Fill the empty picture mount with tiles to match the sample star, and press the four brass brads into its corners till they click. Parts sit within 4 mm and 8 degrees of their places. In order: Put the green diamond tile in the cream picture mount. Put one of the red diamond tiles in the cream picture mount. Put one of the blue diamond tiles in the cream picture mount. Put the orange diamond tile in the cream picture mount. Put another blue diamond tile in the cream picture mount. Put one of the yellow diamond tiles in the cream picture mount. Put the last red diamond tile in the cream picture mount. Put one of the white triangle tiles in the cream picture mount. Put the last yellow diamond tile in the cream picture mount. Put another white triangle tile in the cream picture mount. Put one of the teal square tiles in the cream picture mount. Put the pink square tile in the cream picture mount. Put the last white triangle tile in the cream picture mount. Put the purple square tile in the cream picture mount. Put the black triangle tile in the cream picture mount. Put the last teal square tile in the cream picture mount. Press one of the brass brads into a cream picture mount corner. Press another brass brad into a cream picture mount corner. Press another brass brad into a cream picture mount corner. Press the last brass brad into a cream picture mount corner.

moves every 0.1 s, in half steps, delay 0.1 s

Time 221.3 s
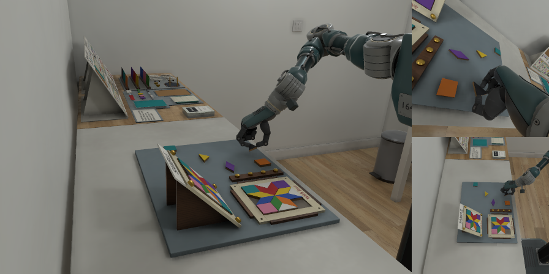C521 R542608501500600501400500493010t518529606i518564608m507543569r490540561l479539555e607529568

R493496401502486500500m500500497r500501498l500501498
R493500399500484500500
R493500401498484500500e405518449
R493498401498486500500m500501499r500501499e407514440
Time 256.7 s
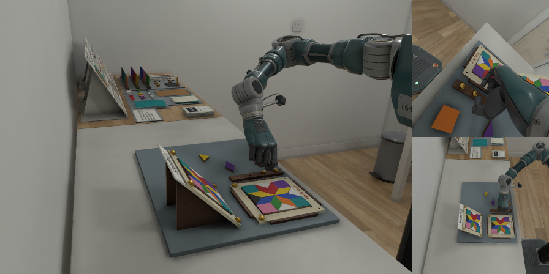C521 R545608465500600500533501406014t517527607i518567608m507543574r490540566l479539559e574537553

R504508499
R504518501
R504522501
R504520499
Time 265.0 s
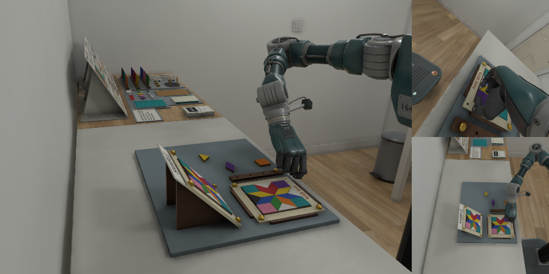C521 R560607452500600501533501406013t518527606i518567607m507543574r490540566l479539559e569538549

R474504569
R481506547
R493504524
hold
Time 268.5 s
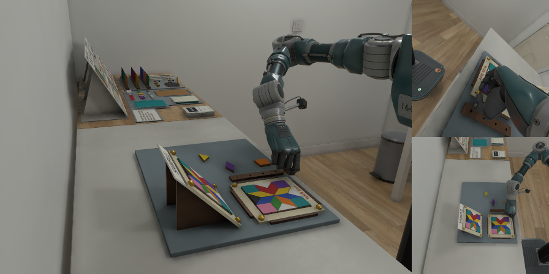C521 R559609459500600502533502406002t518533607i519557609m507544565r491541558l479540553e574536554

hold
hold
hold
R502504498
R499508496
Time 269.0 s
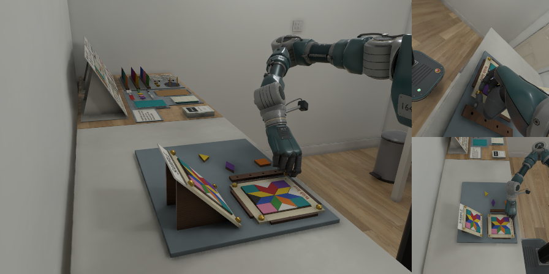C521 R560610459500600501533501406003t518533607i519557609m507544565r490541558l478541552e574537553

R499508496
R502506498
R502506500
R502506500
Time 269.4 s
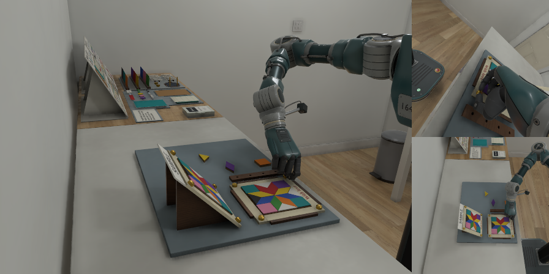C521 R559612458500600501533501406003t518533607i519557609m507544565r490541558l478541552e573538553

hold
hold
hold
R502502498t500508496i501492495r500501500
R502504498t501512493i502487492
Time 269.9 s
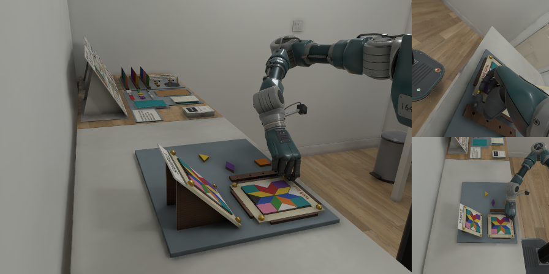C521 R559613459500600501533501406003t518533607i519557608m507544565r490542558l478541552e573538553

R502508498t501514492i503486491r500501499
R502512498m500500499
R502516500l500501499
R502518500r500501499
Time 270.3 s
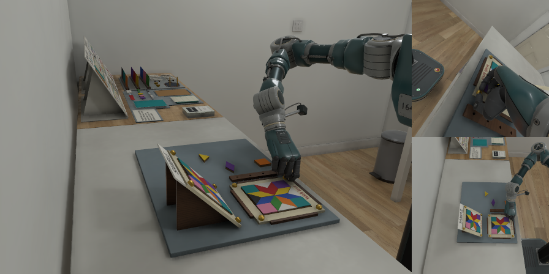C521 R559613459499600501533501406003t518533607i518557608m507545564r490542557l478541552e572538552

hold
hold
R502510498
R502502498
hold
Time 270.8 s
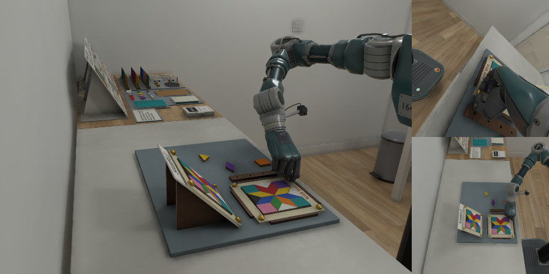C521 R559613459499600501533501406003t518533606i518557608m507544564r490543556l478542551e573538552

hold
R502500498
hold
hold
hold
R502500500
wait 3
Ri503486492m500501499
Rt500507497i501493497
Rt500499500i500499500m500499500
R502500498i500501500m500499501
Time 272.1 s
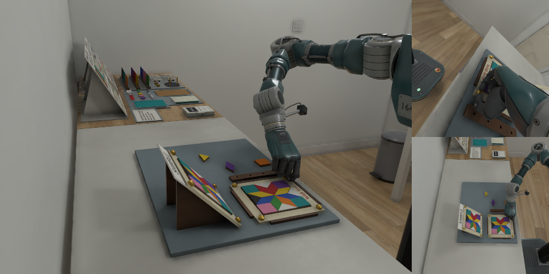C521 R559613459500600501533501406003t518533607i518557609m507545563r490543556l478542551e573538553

Rt500498500i500502500
Rt500497501i499503500
Rt500496500i499506499m500500502r500499501l500499501
Rt499492499i499510499m500499505r500500503l500500503
Rt498488500i498514499m500500506r500499504l500499504
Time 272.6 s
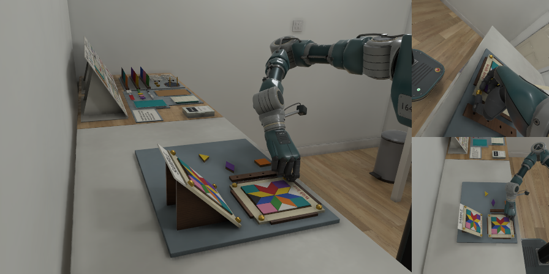C521 R559613459500600501533501406008t518530607i518561608m507544564r490543556l478542551e573538553

Ri499511500m500500506r500499503l501498506
Rt499496500m500500505r500497504l501498503
Rr500498504l500500502
Rm499500502l500500502
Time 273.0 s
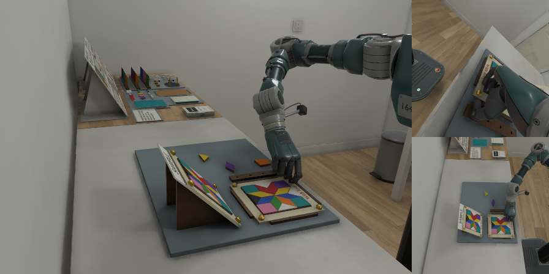C521 R559613459500600501533501406026t516518607i517574608m507544572r490541561l478540557e573538553

R502490500r500500502
R502476500m500500501r500500502
R493458506500504500500
R479442517500508500500
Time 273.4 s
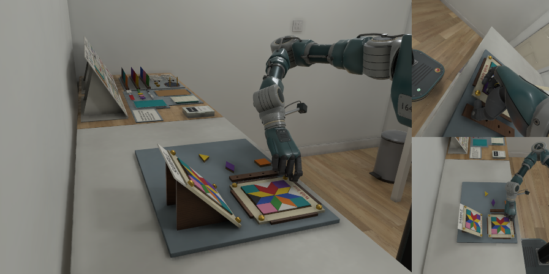C521 R559611459500600501533501406025t516519607i517575608m506544574r490540565l478540559e573537553

R463436528500510500500
R447442540500514500500
R438450546500518500500
R437452548500518500500
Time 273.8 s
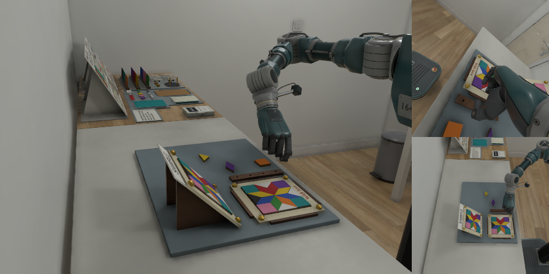C521 R551598465500600501525501403025t516519607i517575608m506544574r490540566l478540559e579534557

R438454546500518500500
R442458543502516502500
R455468536502512502500
R469476525500510500500
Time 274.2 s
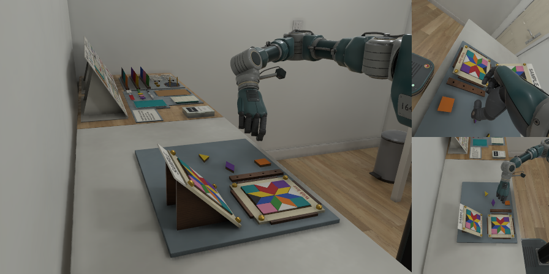C521 R537588476500600501512501401025t516519607i517575608m506544574r490540566l478540559e583532560

R482486512
R495492503
hold
hold
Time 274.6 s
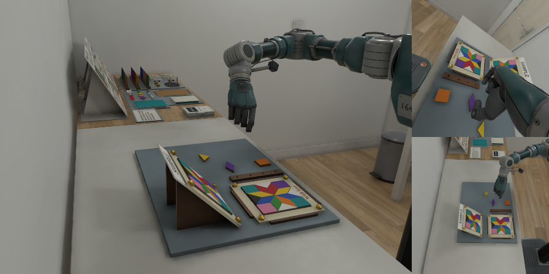C521 R532585479500600501508501400025t516519607i517575608m506544574r490540566l478540559e584532560

hold
hold
hold
hold
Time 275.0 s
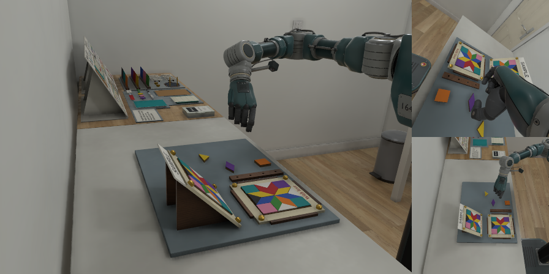C521 R532585479500600501508501400025t516519607i517575608m506544574r490540566l478540559e584532560

hold
hold
hold
hold
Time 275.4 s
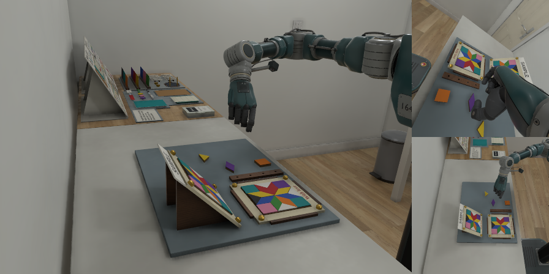C521 R532585479500600501508501400025t516519607i517575608m506544574r490540566l478540559e584532560

done
